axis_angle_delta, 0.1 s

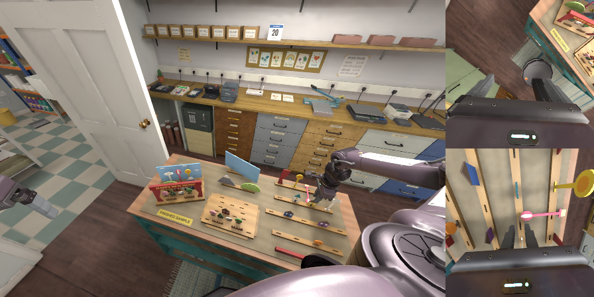R 309 -599 101, 1 0 -100, 77 -64 1, 20. L 418 344 431, 0 0 -100, -1 -100 0, 110. Base. Head -22 42. Camera 120 -21 776, 69 -28 -67, -38 -93 0

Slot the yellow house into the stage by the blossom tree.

right position: 0.0 0.0 -0.3
left position: 0.0 0.0 0.0
base: 0.0 0.0 0.0
